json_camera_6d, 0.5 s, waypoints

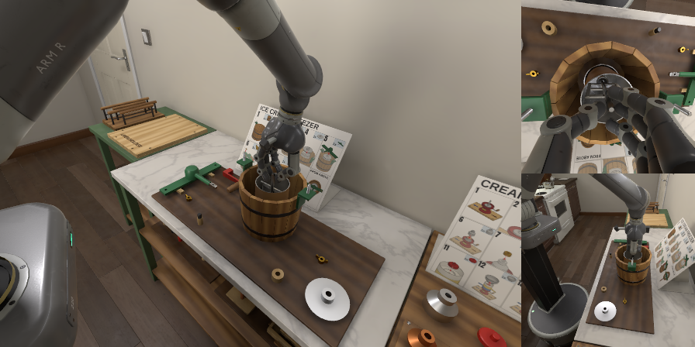R 44 -2 742, -15 76 63, -74 -51 44, 13, tips 0 -16 175, 30 8 176, 0 21 179, -30 7 176. Base. Camera 627, 4 -82 -56
{"arm": {"position": [0.044, -0.002, 0.742], "rotation": [-0.659, 0.392, -0.642, -0.736, -0.512, 0.443], "gripper": 0.013, "thumb": [0.000, -0.016, 0.175], "index": [0.030, 0.008, 0.176], "middle": [0.000, 0.021, 0.179], "ring": [-0.030, 0.007, 0.176]}, "base": [0.000, 0.000, 0.000]}

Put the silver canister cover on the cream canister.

{"arm": {"position": [0.082, 0.000, 0.656], "rotation": [-0.660, 0.393, -0.640, -0.739, -0.490, 0.462], "gripper": 0.047, "thumb": [0.000, -0.035, 0.176], "index": [0.030, 0.032, 0.178], "middle": [0.000, 0.034, 0.177], "ring": [-0.030, 0.033, 0.178]}, "base": [0.000, 0.000, 0.000]}
